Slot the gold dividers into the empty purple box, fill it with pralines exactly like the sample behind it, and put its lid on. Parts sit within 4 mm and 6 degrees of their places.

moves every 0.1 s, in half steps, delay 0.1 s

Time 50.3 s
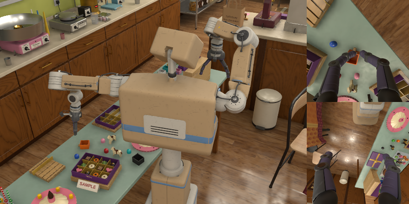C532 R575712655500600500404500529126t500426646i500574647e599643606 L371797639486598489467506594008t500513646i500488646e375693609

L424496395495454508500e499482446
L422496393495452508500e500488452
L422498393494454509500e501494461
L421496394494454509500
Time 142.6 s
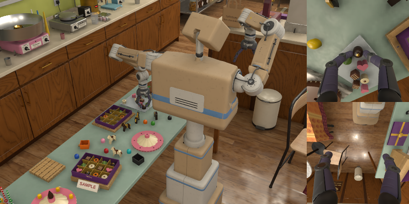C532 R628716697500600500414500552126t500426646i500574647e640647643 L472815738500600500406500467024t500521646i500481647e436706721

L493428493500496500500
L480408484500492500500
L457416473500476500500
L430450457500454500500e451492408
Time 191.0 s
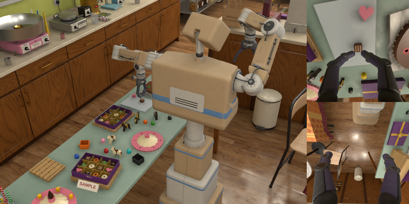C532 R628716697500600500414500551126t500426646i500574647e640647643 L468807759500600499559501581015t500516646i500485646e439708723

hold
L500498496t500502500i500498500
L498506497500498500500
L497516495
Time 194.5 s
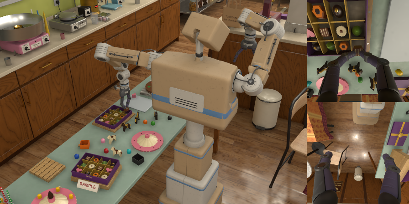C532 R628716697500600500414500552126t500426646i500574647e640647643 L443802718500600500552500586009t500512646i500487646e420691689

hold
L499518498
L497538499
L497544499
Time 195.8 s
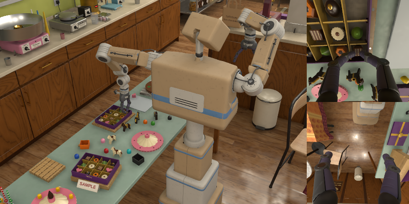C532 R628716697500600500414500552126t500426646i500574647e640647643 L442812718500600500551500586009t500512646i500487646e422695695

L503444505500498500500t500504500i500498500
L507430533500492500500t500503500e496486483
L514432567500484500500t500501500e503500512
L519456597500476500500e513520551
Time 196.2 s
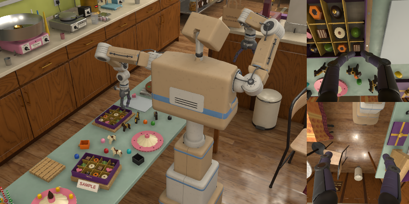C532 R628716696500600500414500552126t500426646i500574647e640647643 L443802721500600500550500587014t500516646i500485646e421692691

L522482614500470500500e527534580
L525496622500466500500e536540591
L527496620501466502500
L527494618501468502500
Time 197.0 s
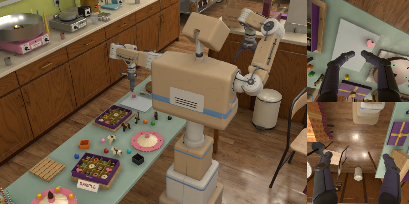C532 R628716697500600500414500551126t500426646i500574647e640647643 L452798768501600499509501600014t500516646i500485646e438705723

L504548528
L499530506504500502500
L498508497
hold
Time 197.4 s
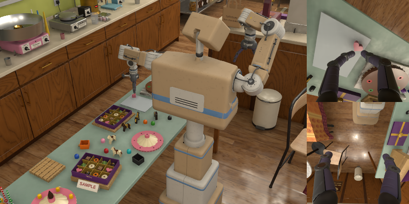C532 R628716697500600500414500551126t500426646i500574647e640647643 L454807777500600499502501600014t500516646i500485646e448711730

hold
L499508498t500503500i500497500
L499518498500502500500
L499520498
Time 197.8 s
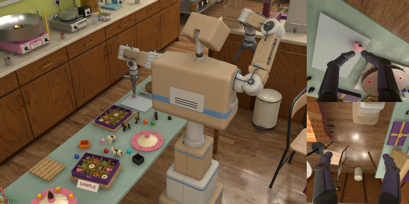C532 R628716697500600500414500552126t500426646i500574647e640647643 L454808777500600500502500600015t500516646i500485646e448712730

L500514496
L500506496
hold
hold
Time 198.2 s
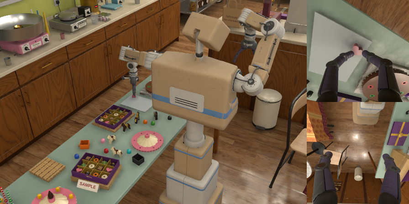C532 R628716697500600500414500552126t500426646i500574647e640647643 L453812777500600500503500600020t500519646i500482646e450714731

hold
Lt500498499i500504499
Lt500495498i500508497
L502482496
L502454496i500506498
L497430492t500498500
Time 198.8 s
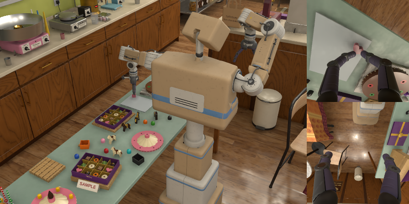C532 R628716697500600500414500552126t500426646i500574647e640647643 L453810777500600500503500600009t500514644i500489644e449713731

L492416484i500502500
L487426475500486500500t500500502i500499503
L485452472500460500500t500499502
L483474470500442500500i500500502
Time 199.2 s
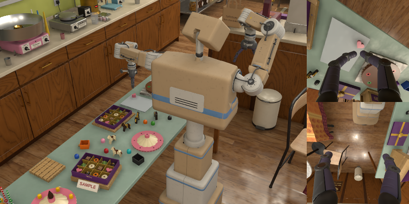C532 R628716697500600500414500552126t500426646i500574647e640647643 L451796775500600501496499600008t500514645i500489645e442706726

L482484469498434501500t500496501i500504501
L485490472499442498500t500495500i500505500
L491494482499468498500t500495500i500505500
Lt500494500i500505500
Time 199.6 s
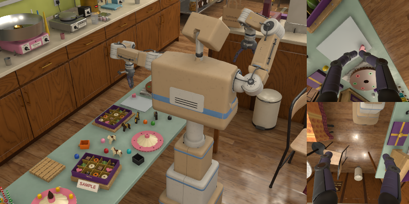C532 R628716697500600500414500552126t500426646i500574647e640647643 L448793769500600500456500590000t500509646i500492647e437704721

L503496498t500497499i500505498
L501496497t500494497i500510496
L509506506500518500500t500497497i500506496
L517522520500544500500t500504499i500497499
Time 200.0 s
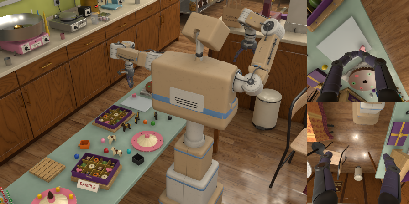C532 R628716697500600500414500552126t500426646i500574647e640647643 L448793769500600500456500590000t500507646i500494647e437704721

L525534529501564502500t500510500i500489500
L525542529501570502500t500511501i500488501
L518546521503550501500
L513550513502524499500t500503500i500495500
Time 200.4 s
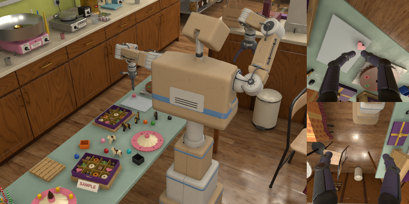C532 R628716697500600500414500552126t500426646i500574647e640647643 L453801776500600499497501600015t500517646i500485647e443708727

L506536506
L504516500
L502500496501500502500
hold
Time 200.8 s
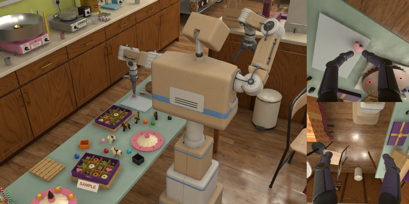C532 R628716697500600500414500551126t500426646i500574647e640647643 L454808777500600500503500600020t500518646i500482646e448712730

L501496497
L501504497500502500500
L499514498
L499518498500502500500
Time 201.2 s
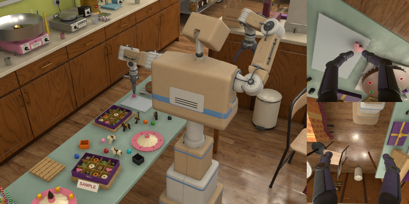C532 R628716697500600500414500552126t500426646i500574647e640647643 L454809777500600500504500600020t500518646i500482646e448712730

L500516496
L500508496
hold
hold
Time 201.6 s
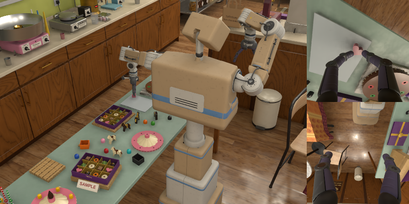C532 R628716697500600500414500552126t500426646i500574647e640647643 L453812778500600500504500600020t500518646i500482646e450714731

L502500496
Lt500501501
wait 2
Lt500496500
Lt500495500
hold
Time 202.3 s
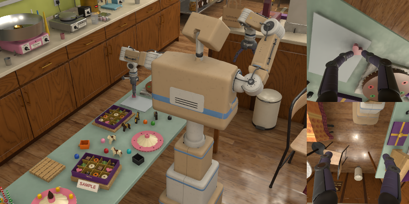C532 R628716697500600500414500552126t500426646i500574647e640647643 L453812778500600500504500600018t500516646i500481646e450714731

Lt500495500
Lt500495500
Lt500494500
L500500493t500494499
Lt500493499
Lt500498499
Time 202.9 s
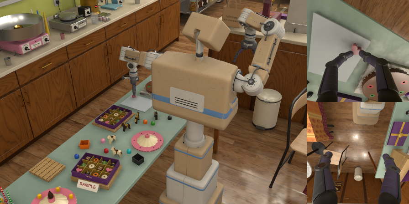C532 R628716697500600500414500552126t500426646i500574647e640647643 L453812778500600500504500600013t500510646i500481646e450714731

Lt500496498i500506498
Lt500495497i500508497
Li500508498
L500486496
L500456496
L497428492
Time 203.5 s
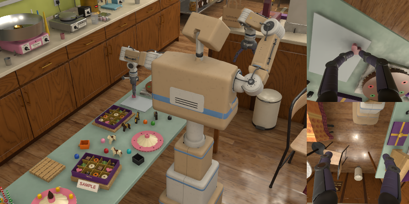C532 R628716697500600500414500552126t500426646i500574647e640647643 L453812778500600500504500600012t500510646i500482646e450714731

L494414483
L489424476500488500500
L486450471500462500500
L483474470500442500500
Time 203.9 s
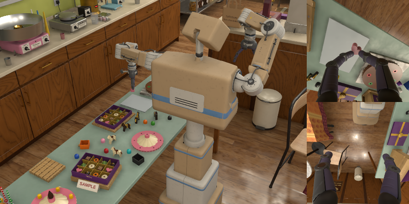C532 R628716697500600500414500551126t500426646i500574647e640647643 L452797775500600500501500600011t500509646i500482646e442707727

L480484468500432500500
L480490468500430500500
L480494465499430498500
L480494465499430498500
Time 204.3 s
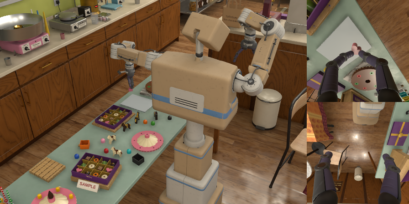C532 R628716697500600500414500552126t500426646i500574647e640647643 L448793770499600500458499591011t500509646i500482646e437704721

L480496465500430500500
L481496467500430500500
L480498465499430498500
L480498465499430498500
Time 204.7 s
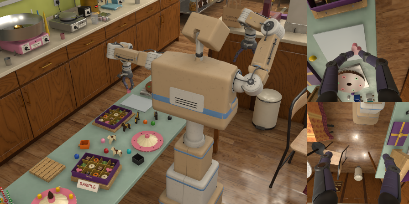C532 R628716697500600500414500552126t500426646i500574647e640647643 L443793763500600500419500559011t500509646i500482646e432701716

L479496466500430500500
L479496466500430500500
L479496466500430500500
L481496467500432500500e486496478
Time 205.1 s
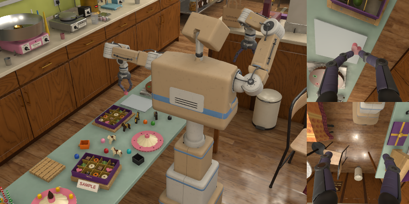C532 R628716697500600500414500552126t500426646i500574647e640647643 L439793757500600500401500513011t500509646i500482646e428698710

L480496465500430500500e487498475
L480496465500428500500
L479496466500428500500
L480498468500432500500
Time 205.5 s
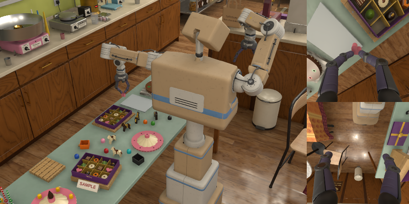C532 R628716697500600500414500552126t500426646i500574647e640647643 L434793750500600500407500463011t500509646i500482646e425696704

L479496466500430500500
L480496465500430500500
L481496467499430498500
L481496467499432498500
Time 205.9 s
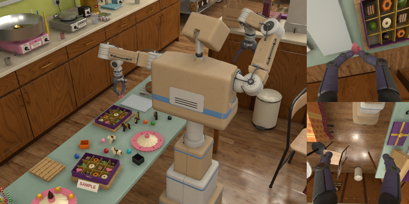C532 R628716697500600500414500552126t500426646i500574647e640647643 L430793744500600500436500423011t500509646i500482646e423694698

L480496468500432500500e491502475
L479498466500432500500e492504472
L480502468500430500500e491504470
L480508468500434500500
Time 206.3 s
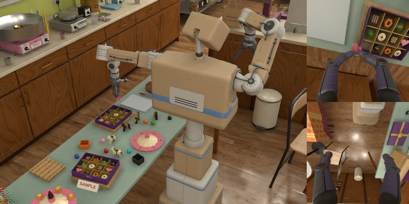C532 R628716697500600500414500551126t500426646i500574647e640647643 L426793738501600500480500402011t500509646i500482646e421694692

L483514470500442500500
L485526472500460500500
L489540479501482502500
L491536486
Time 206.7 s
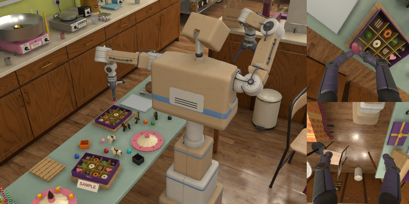C532 R628716697500600500414500552126t500426646i500574647e640647643 L422797732501600500521499402011t500509646i500482646e420695688

L497518495
L501502497500500500500
hold
hold
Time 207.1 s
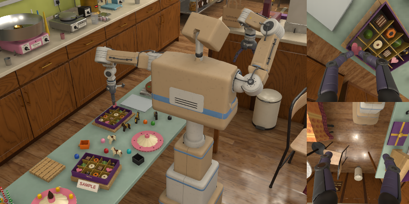C532 R628716697500600500414500552126t500426646i500574647e640647643 L420802731500600500523500403011t500509646i500482646e420696689

L503512493500498500500
L504528491
L504532491500498500500
L502528492
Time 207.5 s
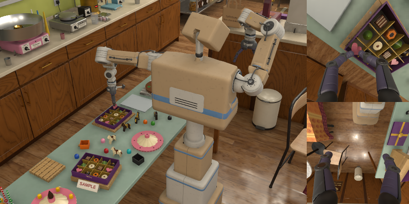C532 R628716697500600500414500552126t500426646i500574647e640647643 L421805730500600499524499403011t500509646i500482646e420697691

L503524493
L502520496
L501510497
hold
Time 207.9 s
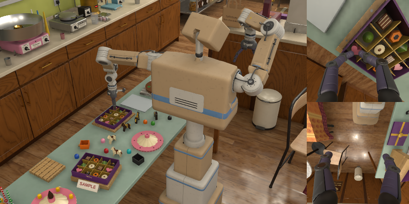C532 R628716697500600500414500552126t500426646i500574647e640647643 L421811729500600499525499403011t500509646i500482646e421699694

L501498497
hold
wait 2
Lt500498499i500506498
L501492497t500503500i500504499
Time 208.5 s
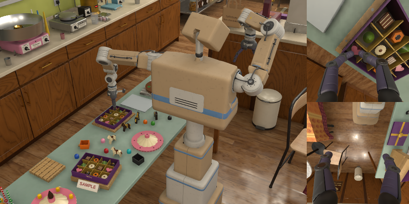C532 R628716697500600500414500552126t500426646i500574647e640647643 L421812729500600499525499403011t500509646i500482646e421699694

L501474497t500507500i500502500
L502454496
L501432494500498500500
L500418496e493480462
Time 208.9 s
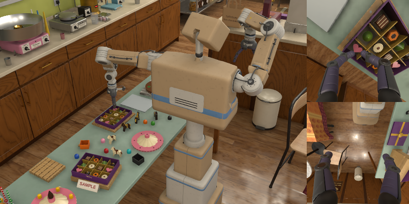C532 R628716697500600500414500552126t500426646i500574647e640647643 L421806729500600500525500403015t500516646i500484646e421698691

L501426497
L501444497500500500500
L502468499
hold
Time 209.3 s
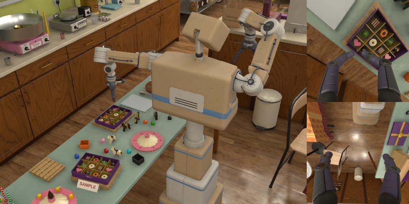C532 R628716697500600500414500552126t500426646i500574647e640647643 L421793729500600500525500403016t500517646i500484646e419694684

hold
hold
L499526503500502500500t500503500i500497500
L500554507
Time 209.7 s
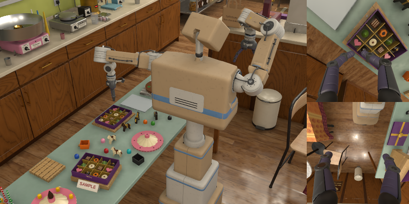C532 R628716697500600500414500552126t500426646i500574647e640647643 L421793730500600500525500403016t500517646i500484646e419693684

L501566509500502500500
L500558504
L500534500503502501500
hold
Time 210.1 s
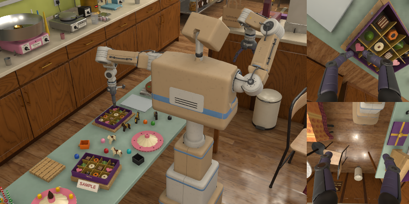C532 R628716697500600500414500552126t500426646i500574647e640647643 L421806731500600499524499403022t500519646i500481646e421697692

hold
L502496496
L503496498500502500500t500507500i500493500
L505494497500510500500t500518500i500481500
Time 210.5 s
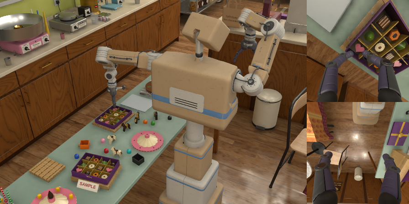C532 R628716696500600500414500552126t500426646i500574647e640647643 L421807731500600500523500403022t500520646i500481646e421698692

L508490495500522500500t500529500i500471500
L512490492503534501500t500533500i500464500
L515494490504546500500t500536500i500461500
L515496490504552500500t500527500i500475500e498496494
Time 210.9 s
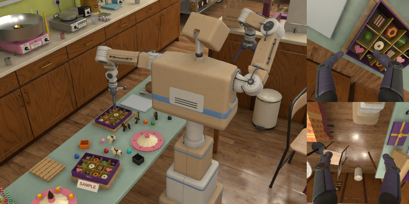C532 R628716697500600500414500552126t500426646i500574647e640647643 L423806731500600501505501400088t500553647i500448648e421697691

L516496492504552500500i500484499e500498496
L516498492504552500500e498498494
L516498492503552498500
L515496490502550499500
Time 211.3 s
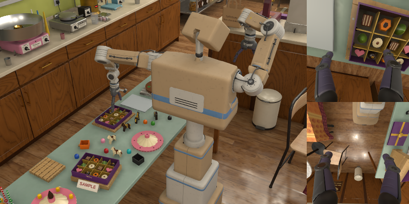C532 R628716697500600500414500552126t500426646i500574647e640647643 L426806729501600504468504405126t500575646i500426647e420695689

L514496491503552498500
L516496492503552498500
L516496492503552498500
L516498492503552498500
